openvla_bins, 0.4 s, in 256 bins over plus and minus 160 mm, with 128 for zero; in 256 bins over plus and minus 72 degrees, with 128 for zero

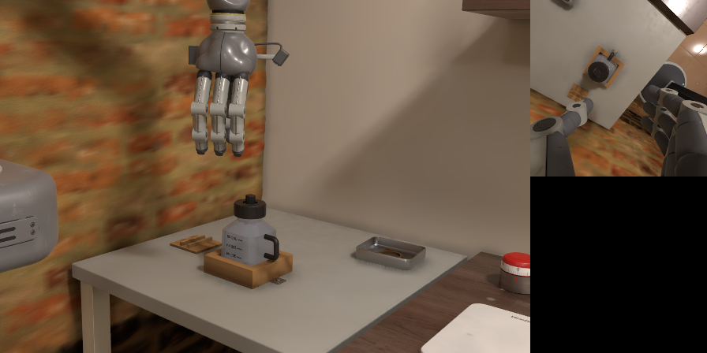R -67 -69 1023, -3 98 21, -13 21 -97, 85, tips 0 -56 176, 30 53 178, 0 53 178, -30 53 178. Base. Camera 420, 3 -98 -21

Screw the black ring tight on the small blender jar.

done
